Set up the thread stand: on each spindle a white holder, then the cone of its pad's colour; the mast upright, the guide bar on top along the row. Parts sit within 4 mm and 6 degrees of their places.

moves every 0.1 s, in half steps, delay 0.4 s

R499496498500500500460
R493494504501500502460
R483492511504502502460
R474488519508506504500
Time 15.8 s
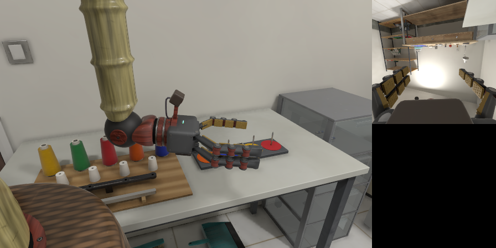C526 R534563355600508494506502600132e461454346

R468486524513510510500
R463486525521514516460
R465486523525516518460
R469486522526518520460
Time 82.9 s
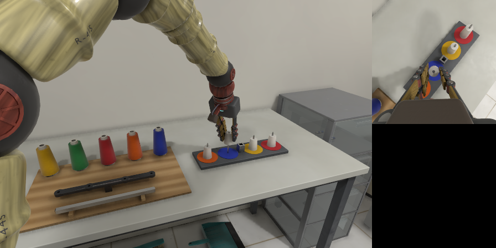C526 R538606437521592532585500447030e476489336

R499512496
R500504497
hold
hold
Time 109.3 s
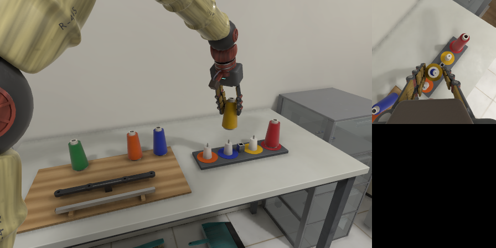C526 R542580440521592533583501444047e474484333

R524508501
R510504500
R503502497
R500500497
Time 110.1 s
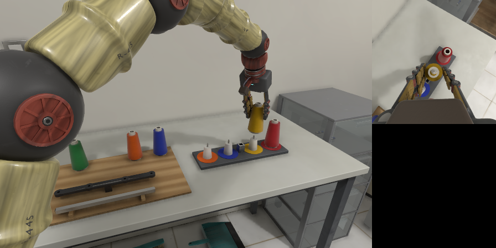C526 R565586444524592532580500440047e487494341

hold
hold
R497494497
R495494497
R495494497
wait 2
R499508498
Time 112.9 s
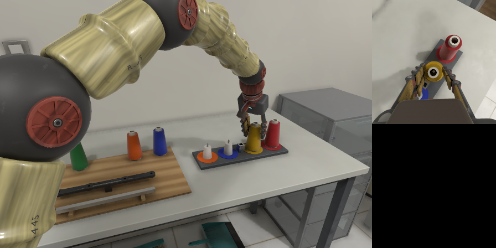C526 R565606444523592532580501440052e490501344

R470428483
R450418479502496499500
R428424479500492500500
R411438480499488498500
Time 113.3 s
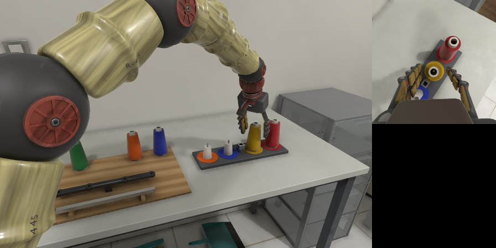C526 R564603444523592532580501440072e489499343

R401452483500484500500
R395468482500482500500
R394476484498482501500
R392484485498482501500
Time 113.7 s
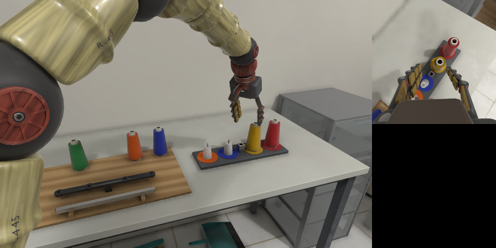C526 R554588440523591534581501442072e480489336

R391488486501482502500
R389494485501484502500
R389494485498484501500
R389498487498482501500
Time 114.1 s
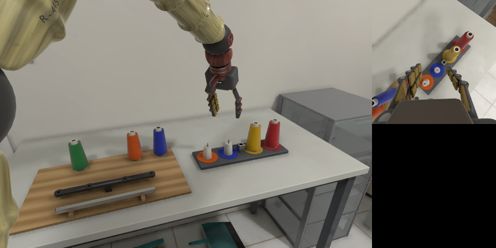C526 R532580437520591536588500453072e468479327

R390498489501482502500
R390500489501482502500
R390504489500482500500
R400512494498486501500
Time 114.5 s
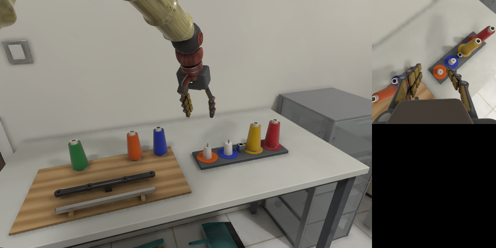C526 R508579434515591539593500464072e458474319

R413518498500490503500
R439522504
R463522505
R484518505500498500500
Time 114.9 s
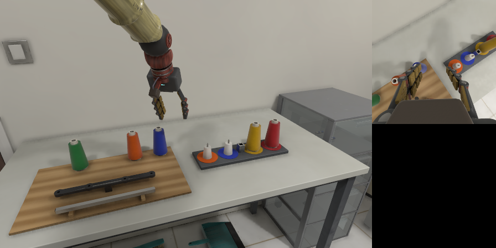C526 R485579432511591541597499476072e450471313

R495510504
R498504501
hold
hold
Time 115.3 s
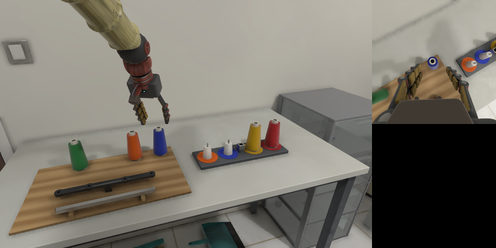C526 R470584433508591541598500481072e447472314

R500498497
hold
hold
hold
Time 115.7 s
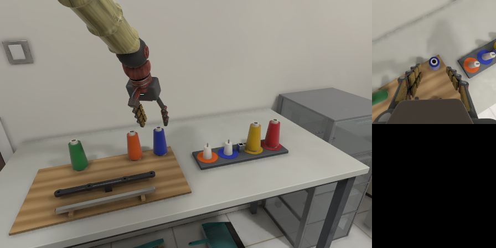C526 R470586434508591541598500481072e447472315

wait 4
R501508502
R504522507
R505542516
R508554522
R506560523
R505552522
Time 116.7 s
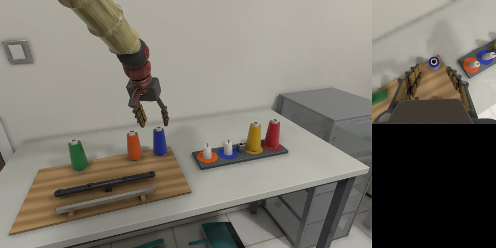C526 R470587434508591541598500481072e447473316

R503540516
R502526512
R502516509
R501512504
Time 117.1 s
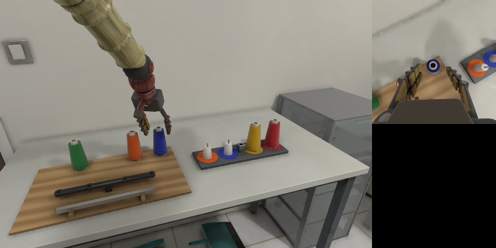C526 R471599439508591541598500481072e449478325

R500506500
hold
hold
R499496498500500500469
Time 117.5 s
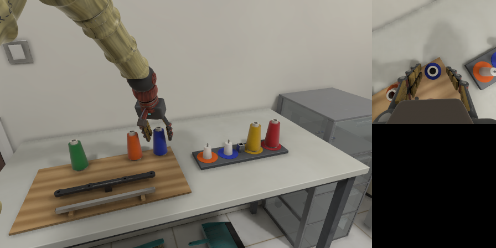C526 R472607443508591541598500481072e450481331

hold
hold
hold
hold
hold
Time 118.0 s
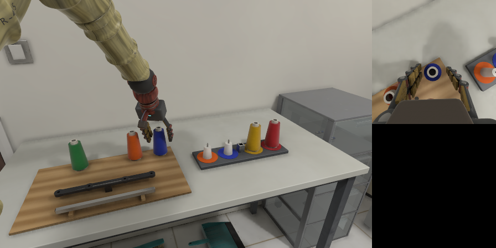C526 R472608443508591541598500481072e450482332

hold
hold
hold
hold
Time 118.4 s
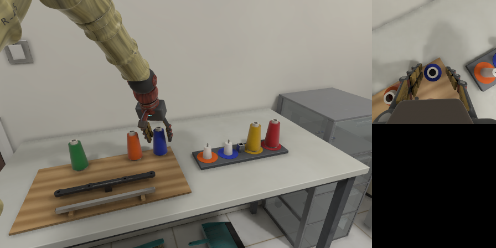C526 R472608443508591541598500481064e450482332

R500494497500500500492
R500488497
R500478497
R505462496
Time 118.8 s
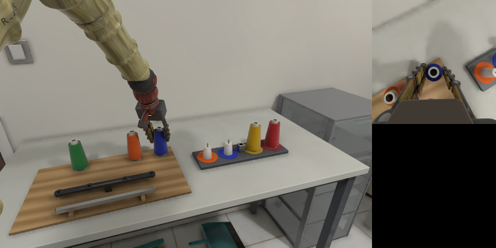C526 R472608443508591541598500481047e450482332

R517448496501502502500
R545438495501508502500
R571438492500512500500
R588448490499516498500
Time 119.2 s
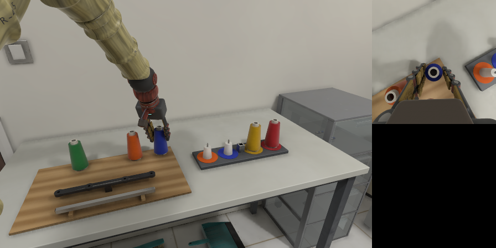C526 R472606443508591541598500481047e450481331

R595458490500518500500
R598468490500518500500
R599468489500518497500
R599470489500520497500
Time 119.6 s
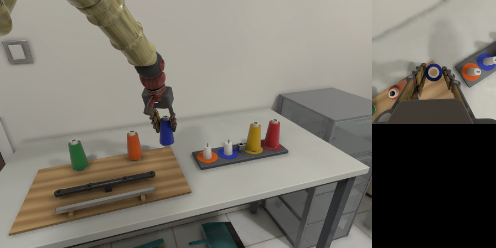C526 R481595442509591541597501477047e452478326

R599472489502520499500
R601476487500518500500
R599478489499516498500
R589486489500514497500
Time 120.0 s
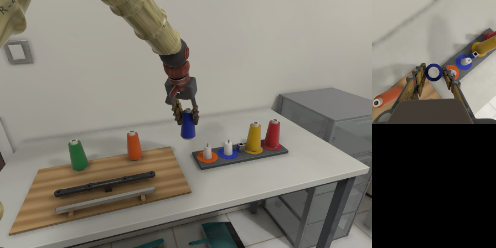C526 R503588440514591539593501464047e458477325

R575494491500512497500
R555502491
R533510493
R517510496502502499500
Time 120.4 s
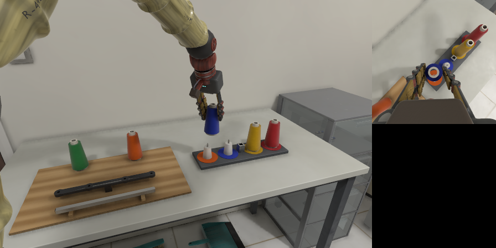C526 R525583438519591536588501452047e466479327

R505506496
R499502496
hold
R499496498
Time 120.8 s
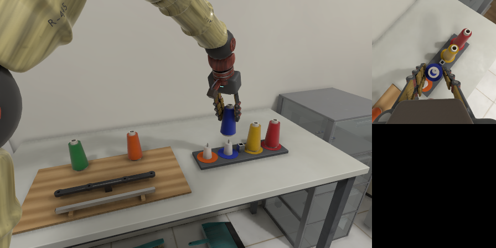C526 R538584437522591535585500447047e471482329

hold
hold
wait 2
R500508500
R500522503
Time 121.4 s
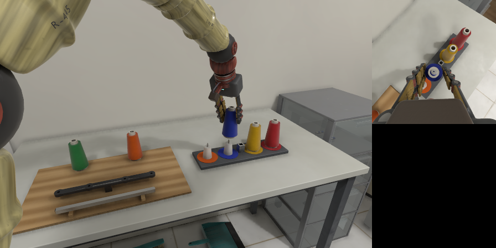C526 R539586437522591535584500446047e472482330

R498538501
R499542498
R497546497
R499544496
R499540496
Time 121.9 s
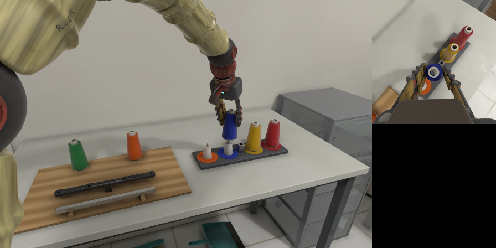C526 R539590437522591535584500446047e473484331

R500532497
R499522498
R497514497
R497504497
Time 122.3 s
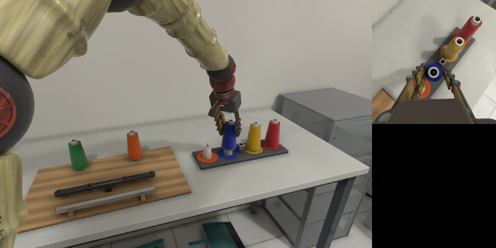C526 R539601437522591535585500447047e474487334

hold
hold
hold
R499498498498500501525
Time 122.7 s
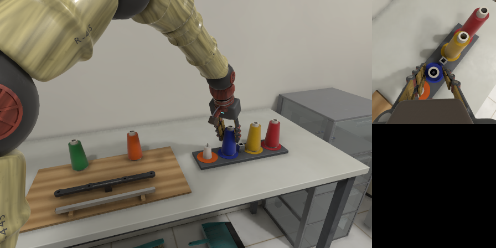C526 R539606438522591535585500447047e476489336

R499496498
hold
hold
R499494496
R499492496
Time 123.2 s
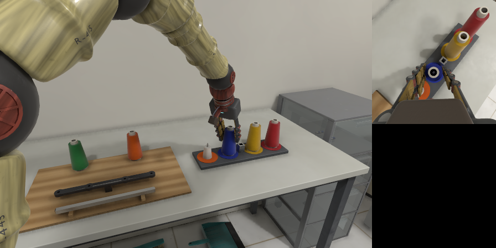C526 R539606438522591535585500447047e476489336

R498484494
R495470494
R488446489
R479426484500498500500
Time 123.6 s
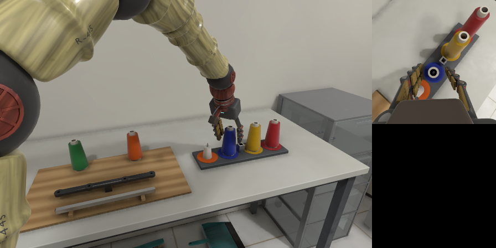C526 R539606437522591535585500447070e476489336

R462412479500494500500
R445410477500490500500
R425422478500486500500
R412438481500482500500
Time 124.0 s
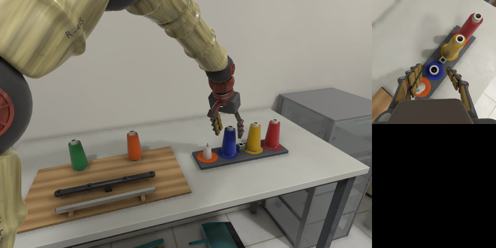C526 R538598436522591535585500447072e474486333

R401460483498482501500
R395474485498482501500
R391490486498480501500
R391498486500480503500
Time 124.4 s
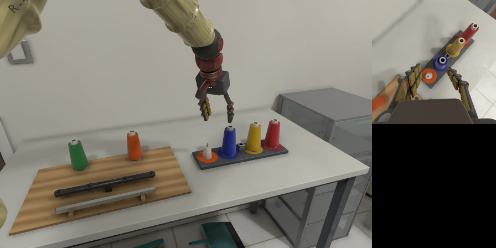C526 R525581432519591537589500454072e465477323

R390506489501480502500
R392512490500482500500
R390516489498482501500
R392516490500480503500
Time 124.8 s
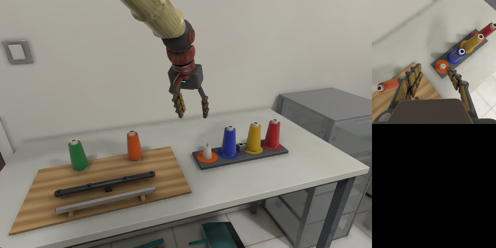C526 R502577429514591539594499467072e456472314

R392514490500480503500
R392514490500482503500
R400514491498484501500
R414514493500488500500
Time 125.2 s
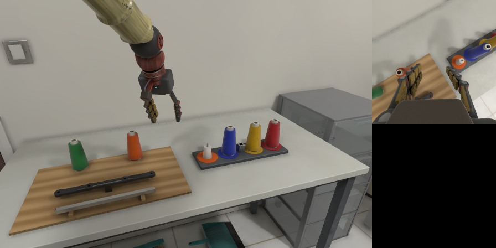C526 R478580427509591540598499480072e449470309

R435516496501492502500
R456516500
R478510502
R491506502
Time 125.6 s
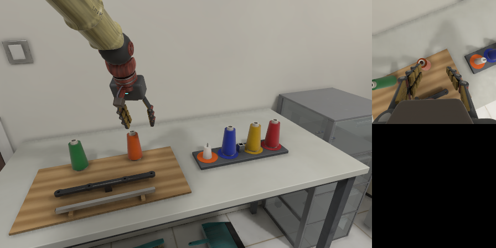C526 R456584426504591541600499493072e444469306

R497504500
Re501512507
R500498500
hold
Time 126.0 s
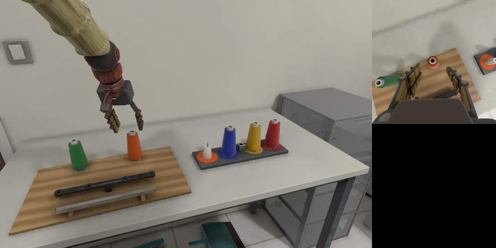C526 R448587426503591541600500495072e442470307

hold
hold
R501508502
R499520508
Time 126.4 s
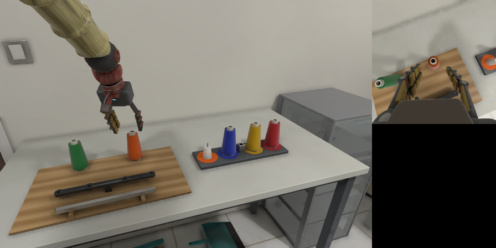C526 R448588427502591541600500495072e442471308

R500538518
R500550526
R502554524
R502548522
R503536516
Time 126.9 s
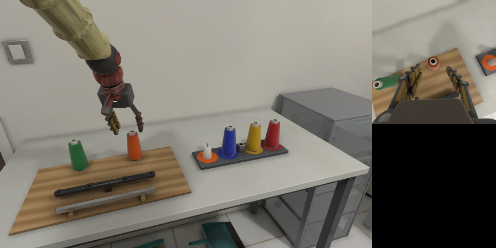C526 R448590428502591541600500495072e442472310

R500528510
R501518507
R499512506
hold
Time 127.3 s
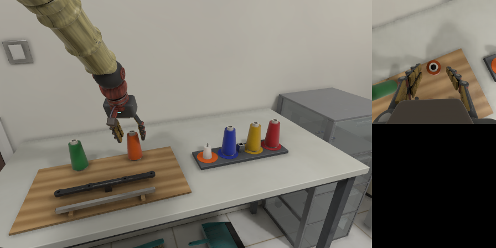C526 R448602433502591541600500495072e442476320

hold
R500496497
hold
R502498499500500500469
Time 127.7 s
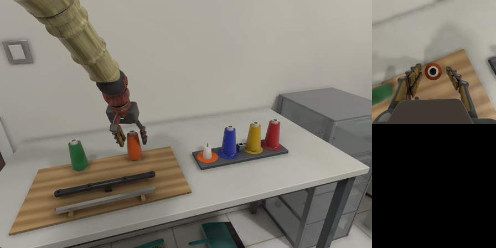C526 R448607436502591541600500495072e442479325

hold
hold
hold
hold
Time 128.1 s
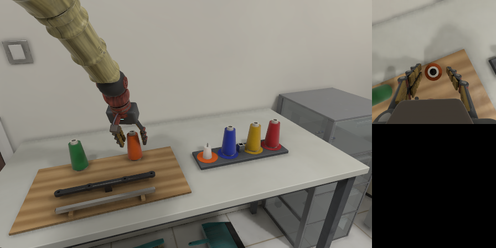C526 R448607436502591541600500495072e442479325

hold
hold
hold
hold
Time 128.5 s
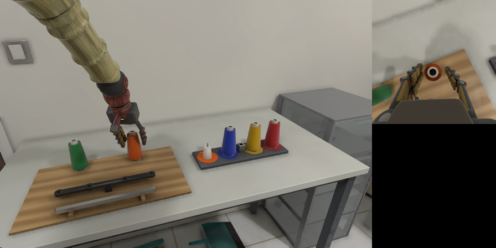C526 R448607436502591541600500495062e442479325

hold
R500494497500500500492
R500488497
R502478499
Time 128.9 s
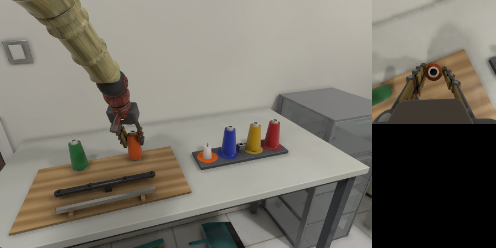C526 R448607436502591541600500495047e442479325

R512466498
R526458497500502500500
R555458494500508500500
R579462492500514500500
R595466493500518500500
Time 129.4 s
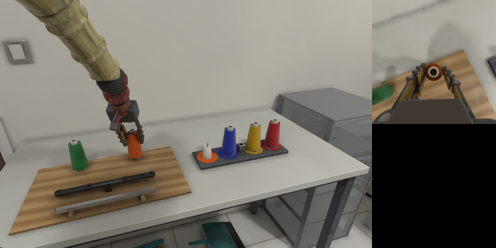C526 R448605436502591541600500495047e442478324

R600470493500520500500
R602474492499522498500
R602474492500522497500
R602472492500522497500
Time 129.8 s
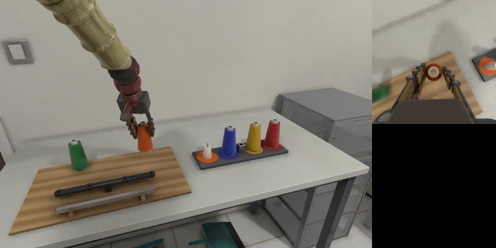C526 R461597435504591541599501488047e445476320

R603474491502522499500
R603474491500522500500
R599474492499520498500
R589474492500516497500
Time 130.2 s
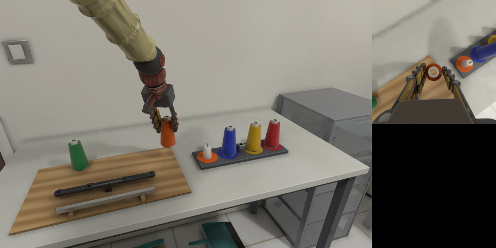C526 R484592434511591539596501473047e451475319

R576480492500514497500
R557486494
R540492496
R523496497
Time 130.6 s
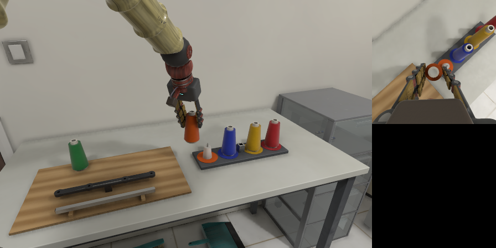C526 R506587432516591537591501459047e457475320

R507500496
R502502496
hold
hold
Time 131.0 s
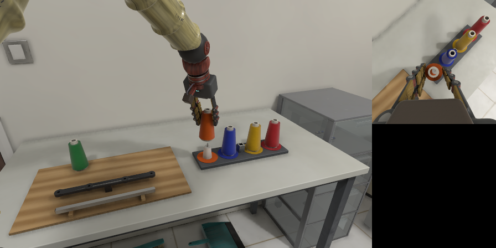C526 R518585431518591536589500454047e461476321

hold
R499508498
R498524501
R500538500
R499544498
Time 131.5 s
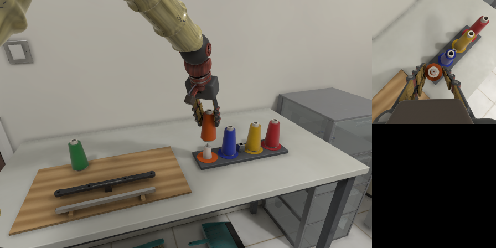C526 R519586431519591536589500454047e462477321

R499544496
R499542496
R499538496500502500500
R499534498
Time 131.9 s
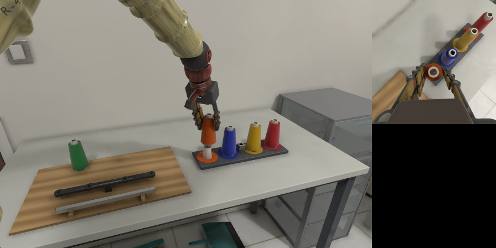C526 R519591432519591536589500454047e463479324

R499524498
R499512498
R499502496
hold
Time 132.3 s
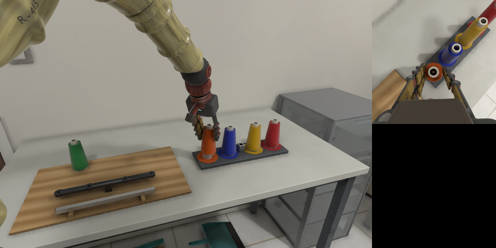C526 R519602431519591536589500454047e465482327

R500500497
hold
R499500498500500500521
hold
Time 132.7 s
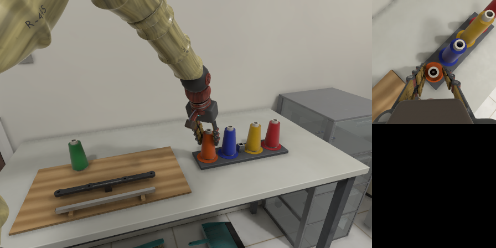C526 R519605431519591536589500454047e466483329

R499498498
hold
hold
hold
R499492496
